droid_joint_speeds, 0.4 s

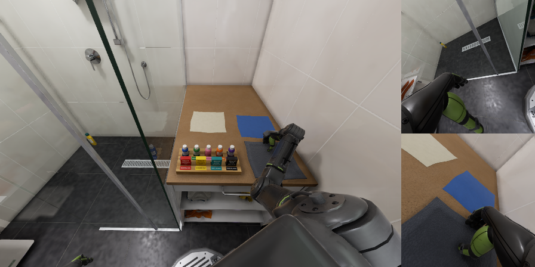R joints 27 20 59 82 7 -81 -34, 399 -635 838, 0 0 -100, 87 -49 0, 47, tips 15 16 125, 21 78 126, 4 77 125, -12 78 122, -27 80 109. L joints -30 42 -3 120 22 -58 26, 281 320 724, -17 1 -99, -99 0 17, 96, tips 15 12 123, 21 -106 124, 4 -106 125, -13 -107 122, -28 -104 102. Torso joints 444. Base. Head -27 42. Camera 95 -39 1420, 66 -34 -67, -45 -89 0

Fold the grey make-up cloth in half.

[0.00, 0.00, 0.00, -0.03, 0.00, 0.03, 0.00, 0.51, 0.000, 0.000, 0.000, 0.000, -0.002, -0.003, 0.000, 0.000, 0.000, 0.000, 0.000, 0.000, 0.000, 0.000, 0.000, 0.00, 0.00, 0.00, 0.00, 0.00, 0.00, 0.00, 0.00, 0.000, 0.000, 0.000, 0.000, 0.000, 0.000, 0.000, 0.000, 0.000, 0.000, 0.000, 0.000, 0.000, 0.000, 0.000, 0.000, 0.000, 0.000, 0.000, 0.00, 0.00]
